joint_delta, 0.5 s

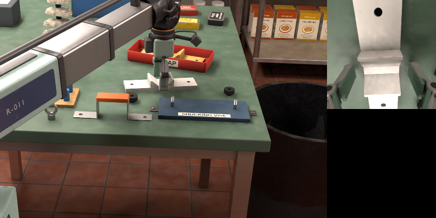R joints 30 95 153 153 0 -94 -131, 712 -380 18, 0 0 -100, -98 -20 0, 79. Torso joints 554. Base. Camera -663 -397 653, 89 0 -46, 2 -100 4

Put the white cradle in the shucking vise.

R500497500500500503500460 B500500500
